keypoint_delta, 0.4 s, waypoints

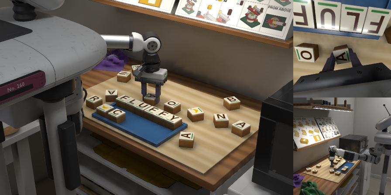R 15 744 1456, 0 100 1, -93 0 38, 41. Base. Camera 1624, 0 45 89, 100 0 0

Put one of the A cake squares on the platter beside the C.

R500483501496500499504500496 B500500500
